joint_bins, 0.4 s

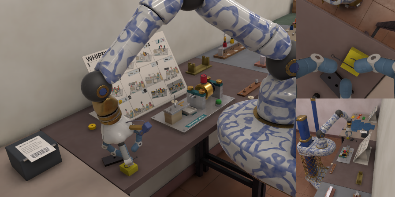R joints -44 46 24 89 -26 64 -9, 318 390 47, -1 -25 -97, 5 97 -25, 27, tips 0 -22 132, 19 11 133, -18 11 132. Torso joints 501. Base. Camera -265 811 581, 67 -59 -45, -69 -71 -9

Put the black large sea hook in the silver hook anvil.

127 131 128 128 126 126 126 49 128 128 128 128 128 128 128 128 128 128 128 128 128
